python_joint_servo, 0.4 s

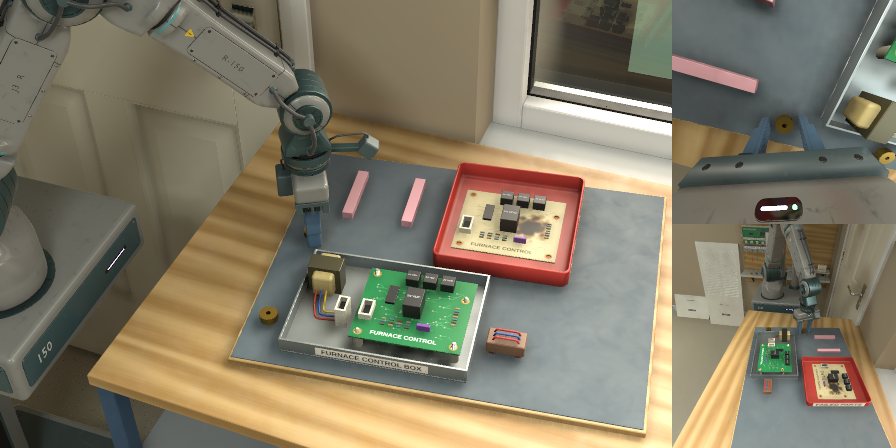R joints -22 26 8 112 -6 43 6, 467 221 28, 0 -1 -100, 47 -88 1, 41. Torso joints 512. Base. Camera 1000 -872 1122, -31 68 -67, 93 37 -5
arm.servo_j([-0.387, 0.458, 0.142, 1.951, -0.108, 0.746, 0.103])
arm.gripper.move(0.041)
torso.move(0.512)
base.move(0.000, 0.000, 0.000)

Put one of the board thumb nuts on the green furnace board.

arm.gripper.move(0.017)
